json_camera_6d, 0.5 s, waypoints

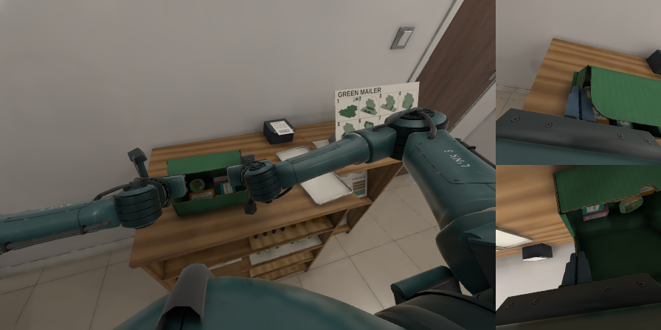R -17 5 540, -22 -14 97, -96 18 -19, 2. L -222 40 502, -18 -14 97, 98 -14 16, 2. Base. Head -15 42. Camera 500, 0 -74 -67
{"right": {"position": [-0.017, 0.005, 0.540], "rotation": [0.152, 0.973, 0.174, -0.964, 0.184, -0.190], "gripper": 0.002}, "left": {"position": [-0.222, 0.040, 0.502], "rotation": [-0.113, -0.980, -0.161, 0.978, -0.139, 0.158], "gripper": 0.002}, "base": [0.000, 0.000, 0.000], "head": [-0.261, 0.734]}

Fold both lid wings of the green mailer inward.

{"right": {"position": [-0.012, 0.021, 0.545], "rotation": [0.131, 0.951, 0.279, -0.965, 0.187, -0.185], "gripper": 0.000}, "left": {"position": [-0.222, 0.057, 0.506], "rotation": [-0.097, -0.959, -0.266, 0.977, -0.142, 0.157], "gripper": 0.000}, "base": [0.000, 0.000, 0.000], "head": [-0.261, 0.734]}
